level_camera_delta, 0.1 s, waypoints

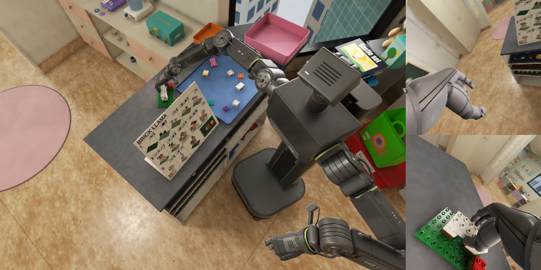R -294 1094 850, -2 100 -3, -99 -3 -10, 25, tips 13 20 104, 19 58 105, 4 57 105, -8 36 47, -18 35 43. L 184 797 24, 0 100 1, 98 0 21, 30, tips 13 -10 104, 12 -69 105, 5 -37 63, -8 -34 55, -17 -32 50. Base. Camera 1157, -5 89 45, 100 6 0

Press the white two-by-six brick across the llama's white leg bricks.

R501503500500498498486t505538482i498479493m500481492r500500500l500500500 L497500502500500500501t499500501i500500500m500500500r500500499l500500500 B500500501
